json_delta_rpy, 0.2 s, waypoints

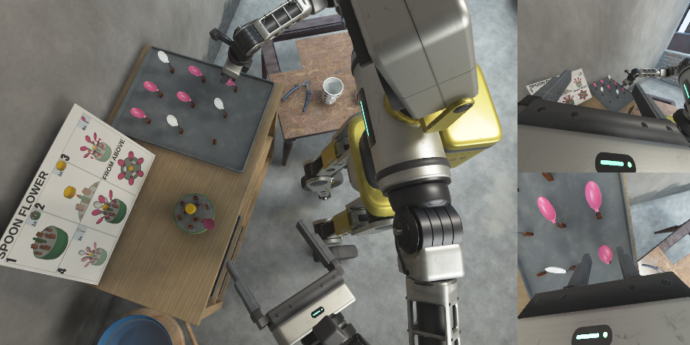R 376 -364 103, 33 -16 -93, -43 -90 0, 46. L 332 234 578, 43 -89 -16, -90 -40 -19, 110. Base. Camera 356 283 1113, -4 -29 -96, -99 12 0

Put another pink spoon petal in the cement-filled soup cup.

{"right": {"position": {"x": 0.1, "y": 0.3, "z": -5.5}, "rotation": {"roll": -0.1, "pitch": 0.0, "yaw": 0.1}}, "left": {"position": {"x": 0.0, "y": -0.1, "z": 0.0}}}
